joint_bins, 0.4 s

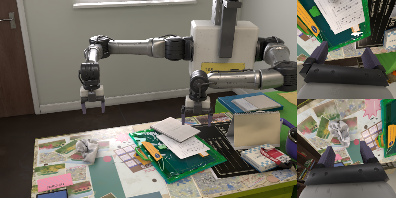R joints 94 99 -97 108 89 -87 -1, 338 -587 948, 0 1 -100, -18 98 1, 70. L joints 90 -4 -95 91 90 -85 91, 416 -150 942, 0 0 -100, 7 100 0, 94. Torso joints 285. Base. Camera 1556 -291 1549, -91 -4 -41, -5 100 0

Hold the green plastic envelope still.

done
